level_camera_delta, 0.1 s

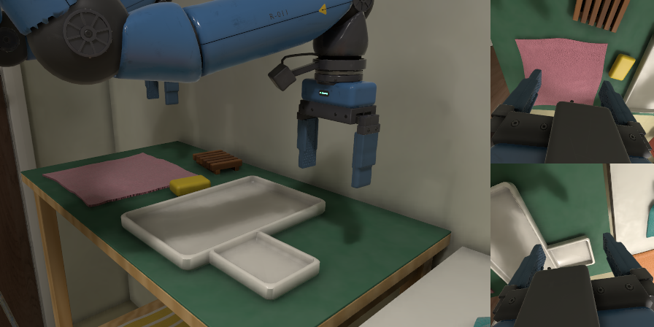R 124 185 572, 0 100 0, 57 0 -82, 94. L -193 141 975, 0 100 0, 57 0 -82, 94. Base. Camera 322, 0 30 95, 100 0 0

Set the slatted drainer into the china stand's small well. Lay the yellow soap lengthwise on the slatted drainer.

R499499499500500500500 L499499499500500500500 B519506465
